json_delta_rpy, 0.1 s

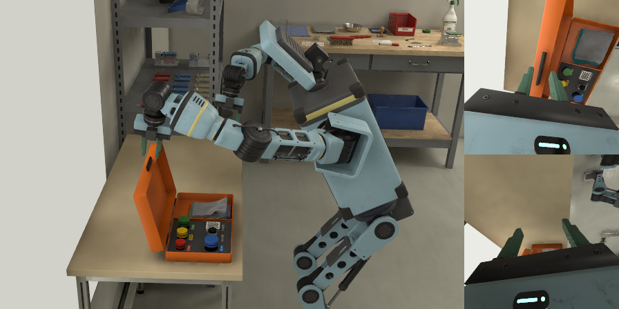R 446 -159 164, 15 31 -94, -99 -1 -17, 78. L 658 360 277, 15 -21 -97, -99 0 -15, 32. Base. Camera 379 2057 1052, 1 -91 -41, -100 -3 3

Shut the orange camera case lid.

{"left": {"position": {"x": 1.2, "y": 0.1, "z": -2.1}, "rotation": {"roll": -0.5, "pitch": 0.5, "yaw": 0.0}, "grip": 0.22}}
